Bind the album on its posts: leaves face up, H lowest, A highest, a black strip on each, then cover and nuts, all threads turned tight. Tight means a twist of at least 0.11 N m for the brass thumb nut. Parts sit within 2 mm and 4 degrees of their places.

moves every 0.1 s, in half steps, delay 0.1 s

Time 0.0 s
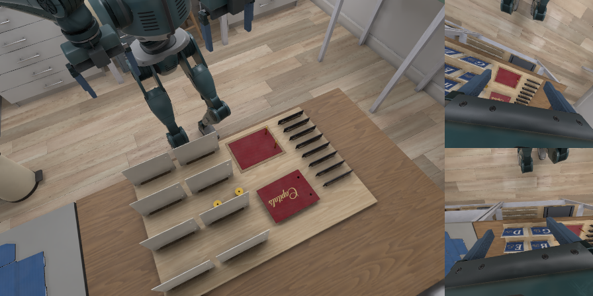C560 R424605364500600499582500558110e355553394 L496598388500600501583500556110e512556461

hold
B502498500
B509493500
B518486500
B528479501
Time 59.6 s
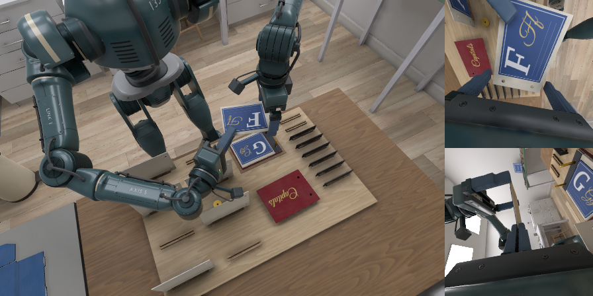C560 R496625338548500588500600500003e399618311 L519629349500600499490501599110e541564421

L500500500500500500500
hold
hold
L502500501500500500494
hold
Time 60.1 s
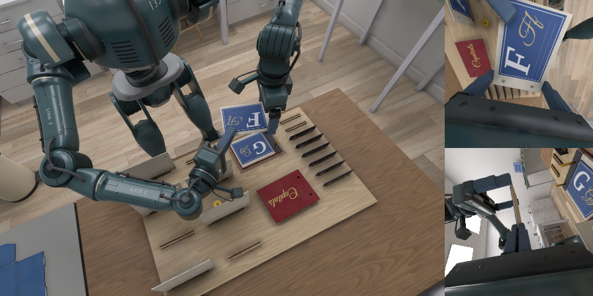C560 R496625338548500588500600500003e399618311 L519629349499600499490501600100e541564421

L500500500
hold
R500500500500500500523
hold
hold
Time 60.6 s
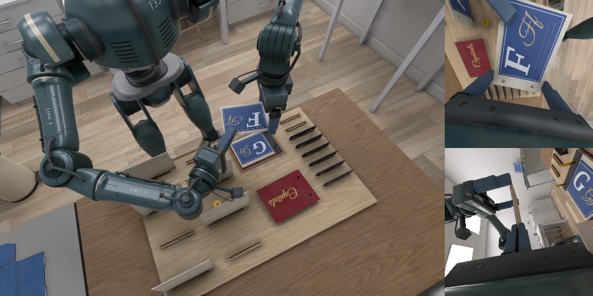C560 R496625338548500588500600500003e399618311 L519629349499600499490501600100e541564421

hold
hold
hold
R498500499
R492500487
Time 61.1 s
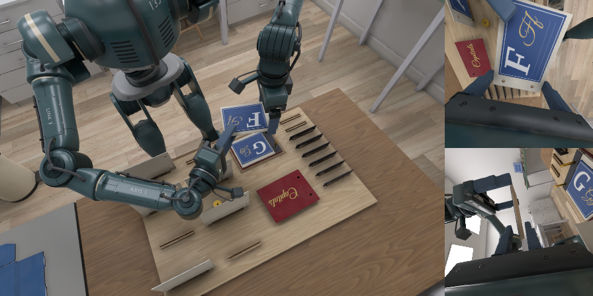C560 R496625338548500588500600500026e399618311 L519629349499600499490501600100e541564421

R483500471
R471500451496500499500
R457500439489500498500
R440498442471496492500 L502500501500496500500
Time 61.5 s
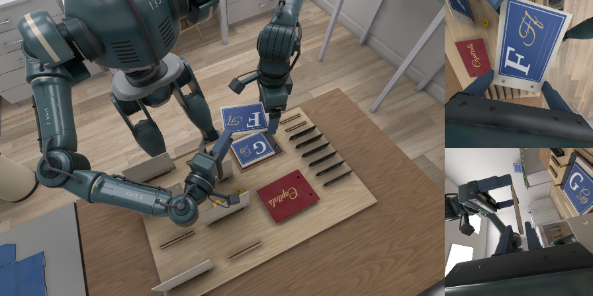C560 R492626331548502588501600498026e395617310 L519629349499600499490501600100e541564421

R425498451449492487500 L501502503500492500500
R406498453430488481500 L500508507500486500500
R393500448418486478500e403432482 L499518509500480500500e501498503
R386500446414486477500 L500536510501478498500e502504501
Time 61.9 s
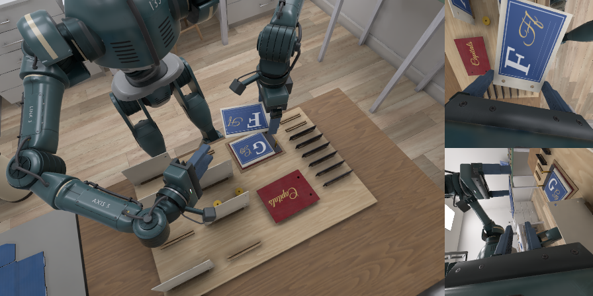C560 R475625320545531584512591460026e380606305 L519630350499600499483501599100e542564422

R386500446412484476500 L502552508501478498500e504512498
R386502446414484477500 L500566510500478500500e506522495
R389502446414486477500 L502572508500478500500e508524496
R389508446418486478500 L502574508500484500500e506524492
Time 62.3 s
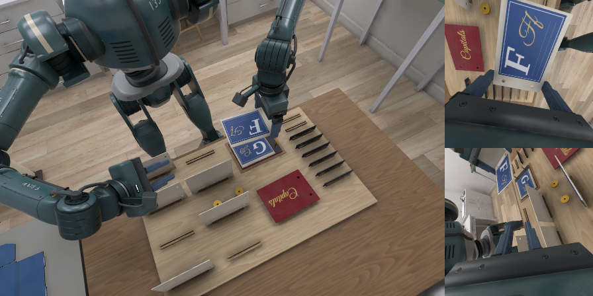C560 R451626309547569555531546417026e354596309 L519641352500600500467501594100e543568421

R393518448424486480500 L501568506500488500500e506526492
R407540456444490486500 L501560503
R429556469465494491500 L500550500
R459564482483496496500 L501536498
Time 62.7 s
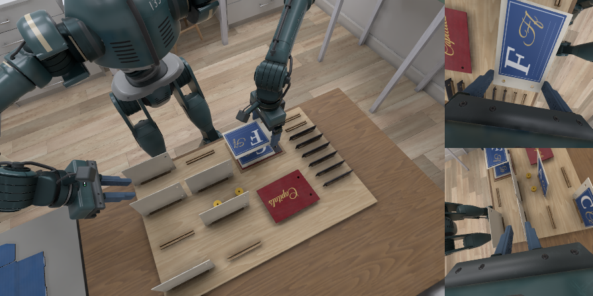C560 R433629300553581524540501408026e336595318 L519654353500600500460500592100e543572420

R484558491 L501522498
R497540498
R498522499 L500502500
hold
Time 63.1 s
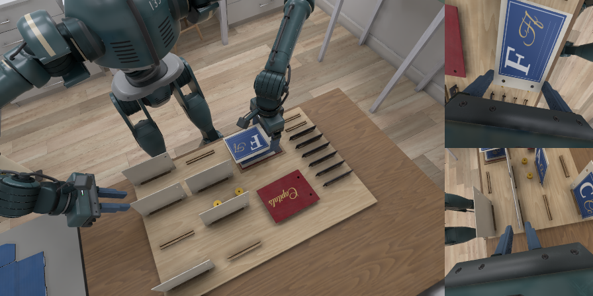C560 R427641298554582519542493409026e331596322 L519659353501600500460500592100e544575418

R500502500
hold
hold
L508500503
L515500506
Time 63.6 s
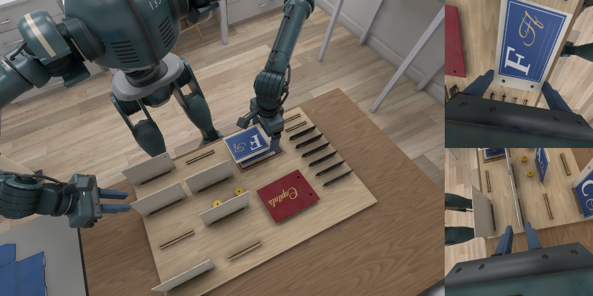C560 R427642298554582519541494409026e331596322 L519659353500600500460500592100e544575419

L522502507
L522502507
L515502506
hold
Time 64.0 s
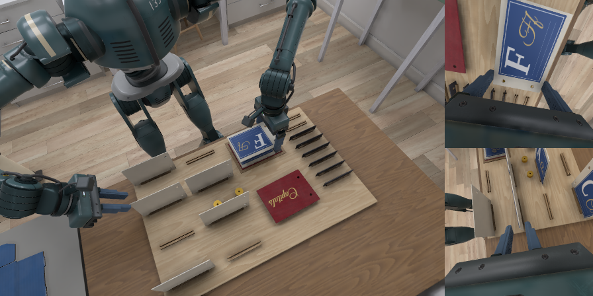C560 R427642298554582519541494409026e331596322 L523659354500600500460500592100e545576421

L502506501
L500512500
L500524500
L500532500
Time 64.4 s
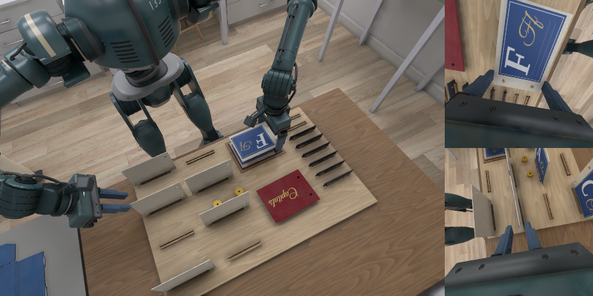C560 R427642298554582519541494409026e331596322 L524661354500600500460500592100e545577421

L500536500e498512489
L500534500e498512489
L500522500e499506494
hold
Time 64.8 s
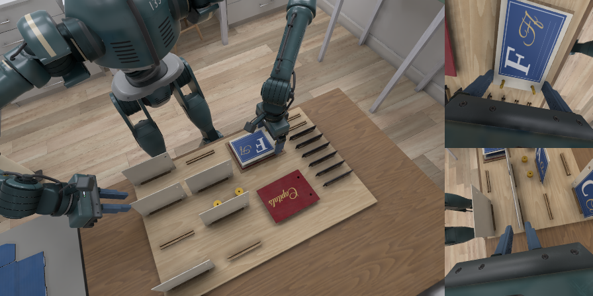C560 R427642298554582519541494409026e331596322 L524668354500600500460500592100e545580419

hold
L500500500500500500511
hold
hold
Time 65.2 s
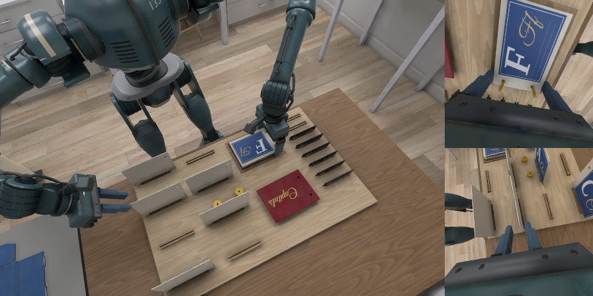C560 R427642298554582519541494409026e331596322 L524669354500600500460500592107e545579419

hold
L500498500
L500486500
L500470500498502499500
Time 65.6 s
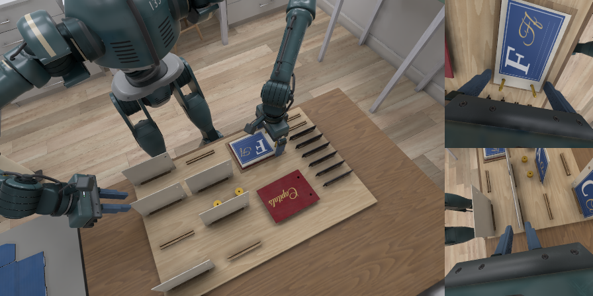C560 R427642298554582519541494409026e331596322 L524668354500600500460500592110e545579419

L506452502499508494500
L515442506496520488500
L530456509493540478500
L544480513489556470500
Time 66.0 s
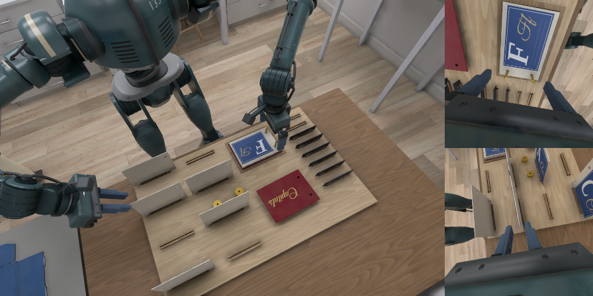C560 R427642297554582519541494409026e331596322 L526658355506600497470505595110e545575422

L554496517486566464500e515504552
L555500518486568461500e521516565
L556500517486570461500e521530572
L556500517486570461500e518540583
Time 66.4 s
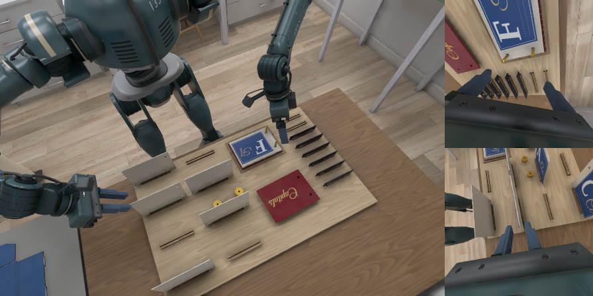C560 R427642298554582519541494409026e331597322 L537657358526594479519516597110e548575433

L556500517486570461500e515546598
L554500517486570461500e508552605
L546502514487568459500
L532506510486566461500
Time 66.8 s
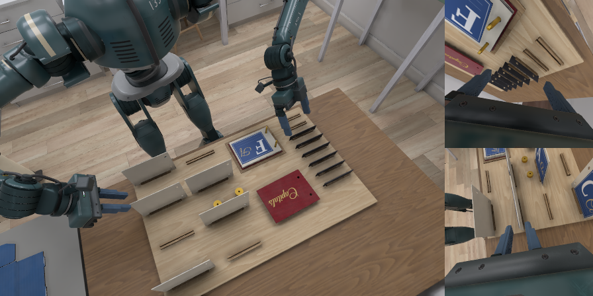C560 R427642298554582519541494409026e331596322 L548657362534582454568513572110e551584452

L517516504488556468500e493534560
L508526503491542477500e493532539
L504526501495522487500
L501518498
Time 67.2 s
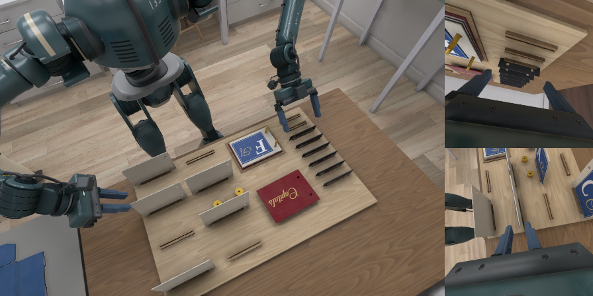C560 R427642298554582519541494409026e331596322 L552661363529571436591501542110e550591465

L498508499498502499500
L500504500500500500500
hold
hold
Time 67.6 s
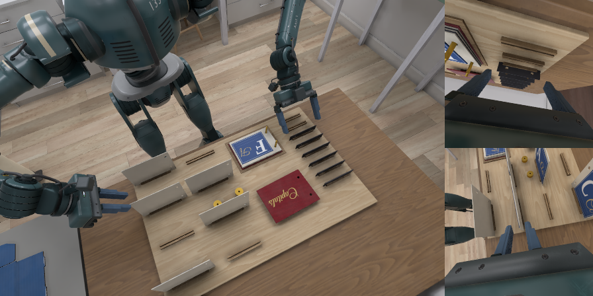C560 R427642298554582519541494409026e331597322 L552663363529571435591500541110e550592465

R503504499 L501504498
R507510500503502499500 L502510497
R516522501506502502500 L504522491
R522534503508500503490 L505530489
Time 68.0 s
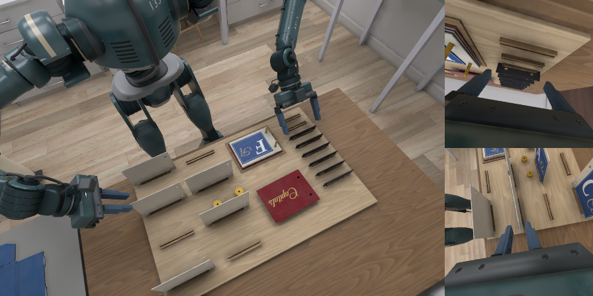C560 R429644298554582520541495409026e333597321 L552665362530571436591500541110e550593464

R525536503505500503500 L504526491
R521530502505500503500 L502516494
R513518502
hold
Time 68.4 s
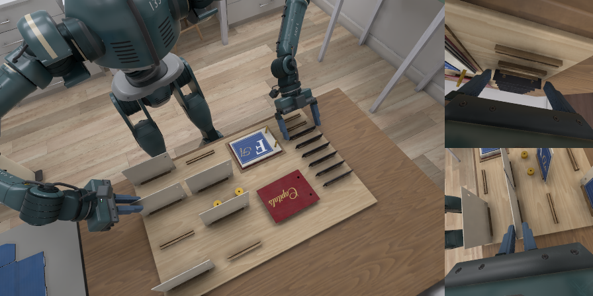C560 R433650298552582523541500409016e337599318 L553669360529571435591500541110e551594461

hold
hold
R500500500500500500484 L502500501500500500484
hold
hold
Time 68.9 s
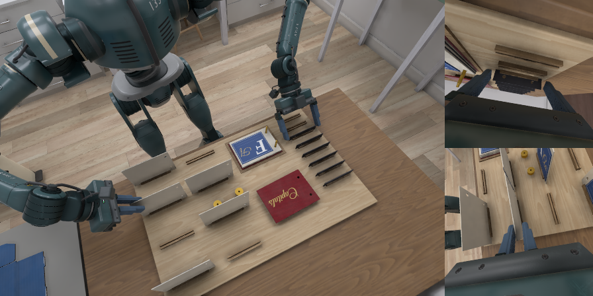C560 R433650298552582523541500409014e337600318 L553669360529571435591500541106e551594461

hold
hold
L498500499500500500494
hold
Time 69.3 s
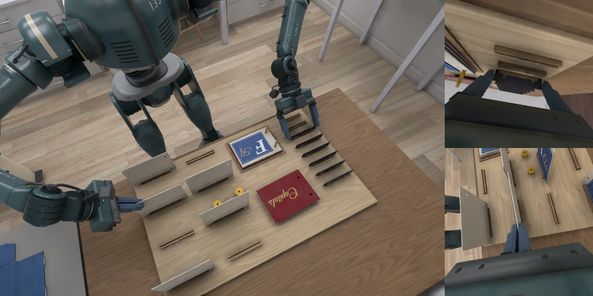C560 R433650298552582523541500409003e337600318 L553669361529571435591500541100e551594461

hold
hold
R501486498 L500488500
R501468498 L500474500
R503436499 L500450500
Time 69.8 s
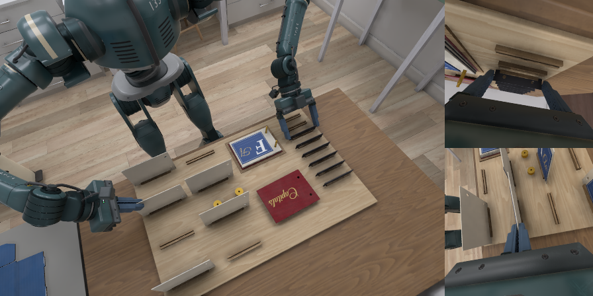C560 R433649298552582524541500409003e337599318 L553667360529571436591500541100e550593462

R500410500500502500500 L500436500501498503500
R500398500506502502500 L496446499505490513500
R502402501515502503500e518474488 L489470498509480526500e501472481
R511430505535504509500 L482490495516470540500
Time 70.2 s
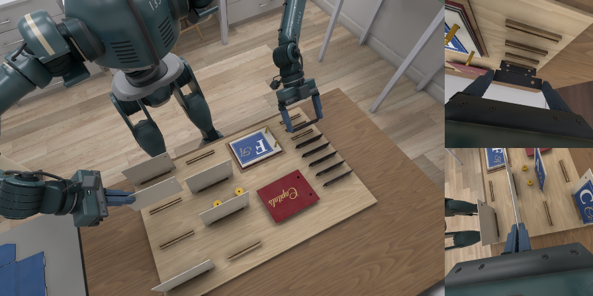C560 R433630298552582525540502408003e339595316 L552657360528574439589504546100e550589463

R524462514553508515500 L476498496521460554500
R552490533568512518500 L472500495523456562500
R577500550576514520500 L469500496523454562500
R595504563577512522500 L468500497522454564500
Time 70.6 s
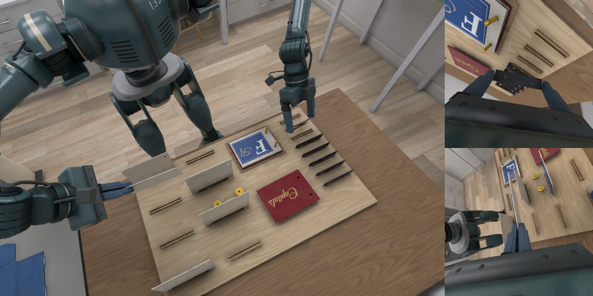C560 R438623301547574548534535413003e348595311 L548656360515588454570523567100e551585456

R603504566577512522500e600532474 L466502496522454564500
R606506568577514522500e593538484 L466502496522454564500
R607506566576514520500 L467500495523454562500
R605506567574514519500 L469500496525454563500
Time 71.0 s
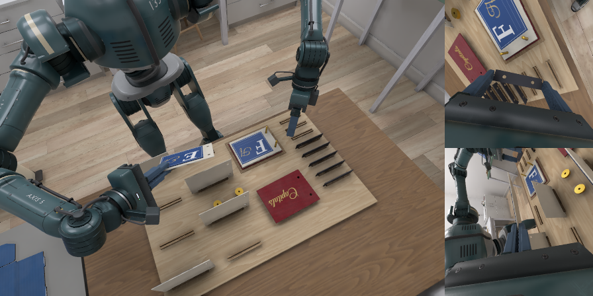C560 R459624315543544579518582445003e369602306 L541656359486594470530533589100e551585449

R606504568572514518500 L469500496525454563500e500516478
R605504567557510515500 L468500497523452562500e500516486
R601504565539508510500 L469502496521454561500
R588504556520504506500 L473508496517462553500
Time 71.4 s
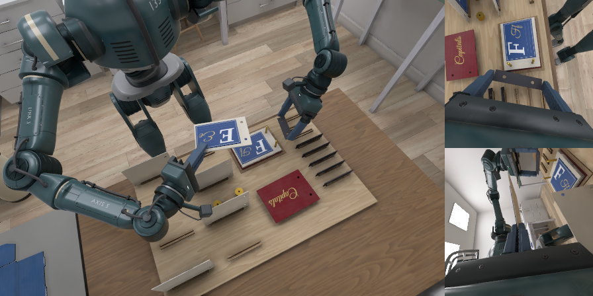C560 R481625329546507588503600491003e386614307 L535656358454586476485520597100e552588444

R569504545506502502500 L478512497513470541500
R541500525 L487510498509482523500
R516500511 L496504499503492509500
L498500499501498503500
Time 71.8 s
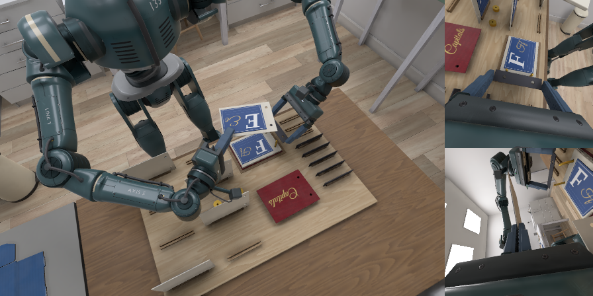C560 R496625338548500588500600500003e398617310 L530658357436572471460501592100e552594443

hold
R500500500
hold
L497500501
L492500497
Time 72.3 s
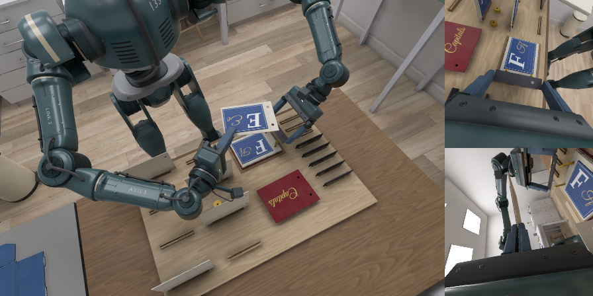C560 R496625338548500588500600499003e398617310 L530658357436571471459500591100e552594443

L486502495
L481502492
L480502491
L486502493
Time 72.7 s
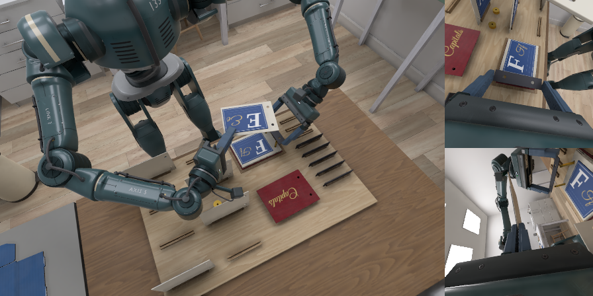C560 R496625338548501588500600499003e398617310 L527658356436571471459500591100e552594443

hold
L500508500
L500514500
L500526500
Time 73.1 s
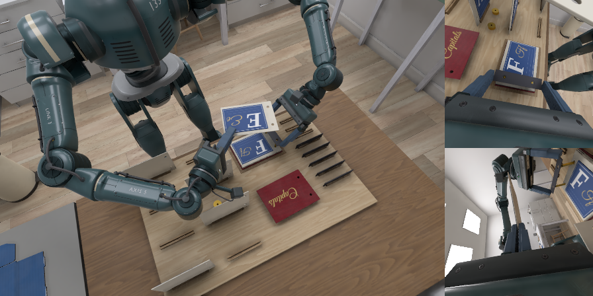C560 R496625338548501588500600499003e398617310 L526660355436571471459500591100e551595442

L500532500
L502534501
L500526500
L500514500
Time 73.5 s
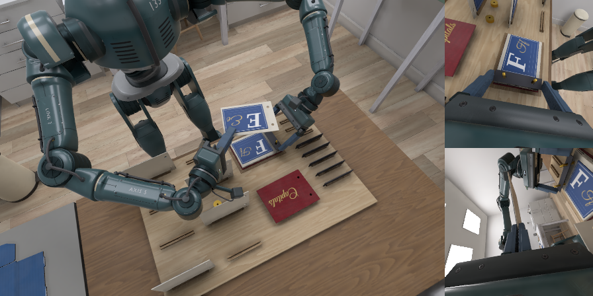C560 R496625338548501588500600499003e398617310 L526666355436571471459500591100e551598441

L500506500
hold
hold
L500500500500500500511
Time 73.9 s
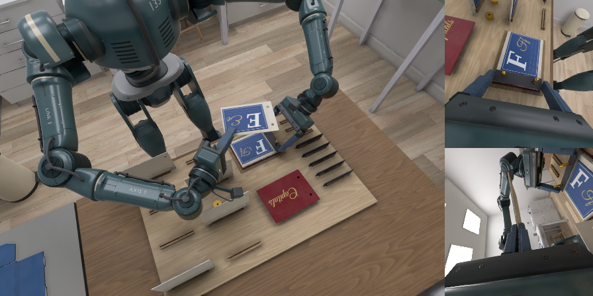C560 R496625338548501588500600499003e398617310 L526667355436571471459501591100e551598440

hold
hold
hold
L500498500
L500492500
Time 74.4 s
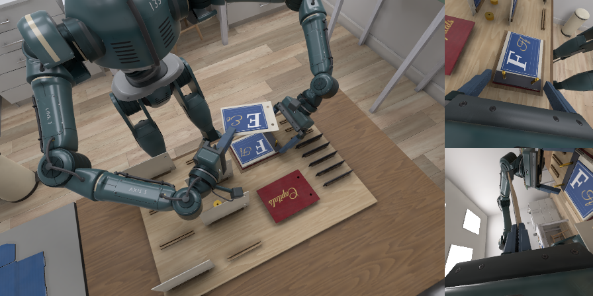C560 R496625338548501588500600499003e398617310 L526667355436571471459501591110e551598440

L500480500e501482503
L500454500
L500428500
L502408497502502494500
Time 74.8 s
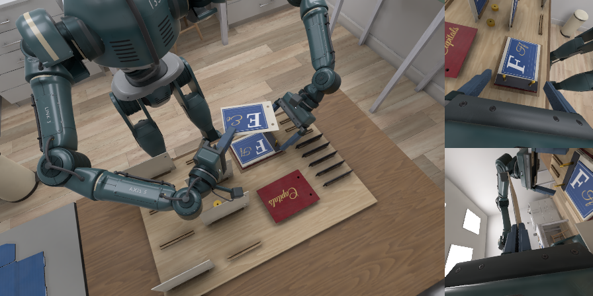C560 R496625338548501588500600499003e399617311 L526660355436571471459501591110e551595441

L501398491504506483500
L502394487510514464500e491422477
L503400485516522445500e483408454
L504418483519526433500e473406438
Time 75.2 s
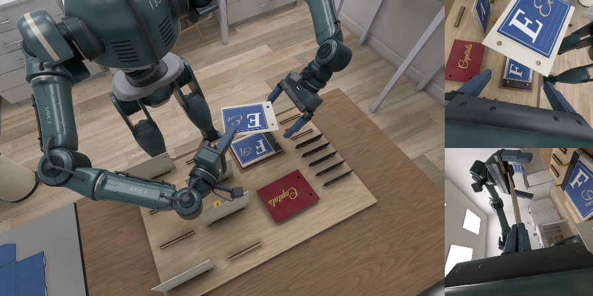C560 R496626338548501588500600499003e399617311 L526637353453586481469503595110e550579438

L507442483520526431500e464412432
L506468487519524438500
L504488491515520447500
L501498496510512468500
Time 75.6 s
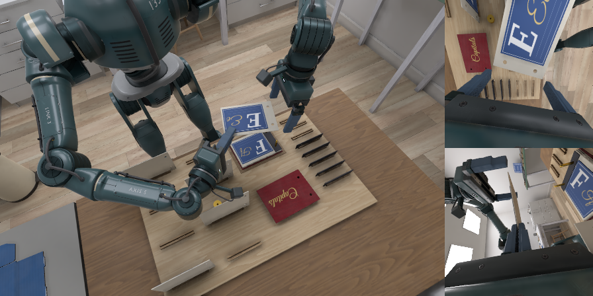C560 R496625338548500588500600499003e399617311 L527628350490599497485501599110e544566428

L501500498505506486500
hold
hold
hold
L491500499
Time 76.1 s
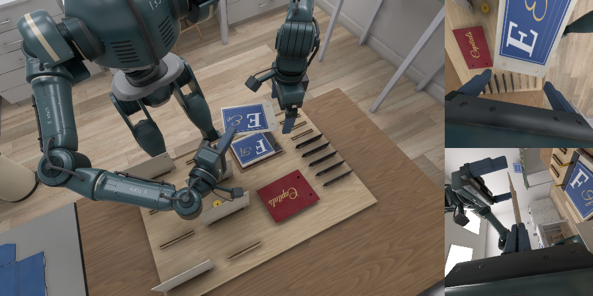C560 R496625338548501588500600499003e399617311 L528628350500600500489500599110e542563424

L485502497
L470502494
L461502493497500501500
L464500492
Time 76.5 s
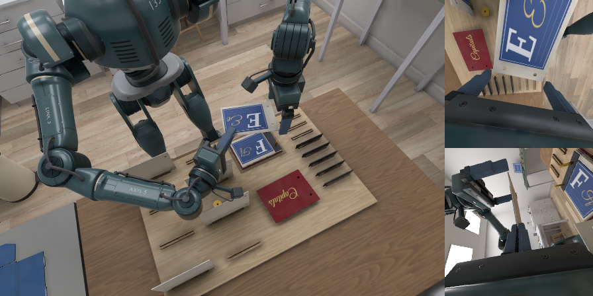C560 R496625338548501588500600499003e399617311 L525629349500600500489500599110e541562423

L476500496
L489500498
hold
hold
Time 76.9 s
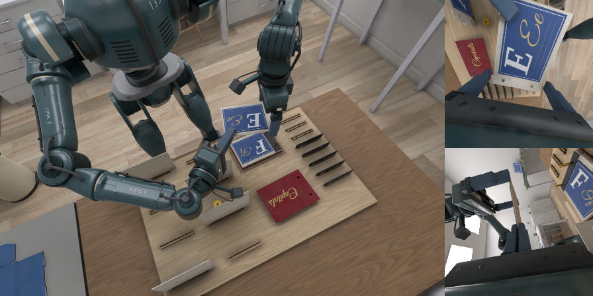C560 R496625338548501588500600499003e399617311 L519629348500600499489501599110e540562421

L500500500499502502484
hold
L500502500500500500500
hold
